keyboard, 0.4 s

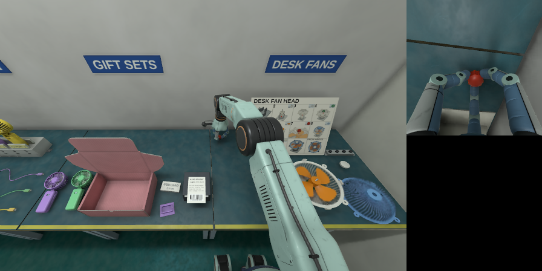R 93 673 601, 0 100 0, 39 0 92, 22, tips 0 -16 145, 18 10 146, -17 10 145. Base. Camera 708, 0 74 67, 100 0 0

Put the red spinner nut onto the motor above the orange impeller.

> d47 r47 s48 q23 x1 index -1 1 0
